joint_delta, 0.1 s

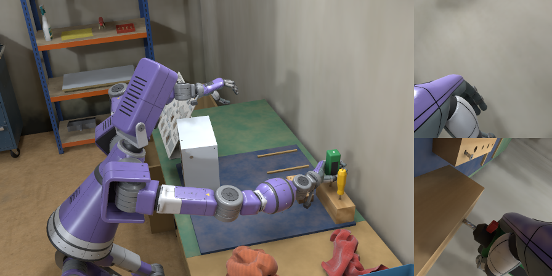R joints 107 14 -77 34 5 10 -19, 866 -100 984, 99 -15 -6, 15 99 0, 0, tips 17 44 120, 20 62 122, 5 48 123, -12 59 119. L joints 62 98 -19 124 30 -37 71, 559 380 1137, 72 5 -69, -69 -5 -73, 40, tips 15 -19 124, 21 -74 125, 4 -74 125, -13 -75 122. Torso joints 356. Base. Camera 117 -1457 1999, 15 86 -49, 98 -21 -6

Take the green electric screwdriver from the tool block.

R500502497506502496505500t505536476i500498500m501486493r501497500 L501501499500500501501499t500500500i500499500m499500500 B500500500
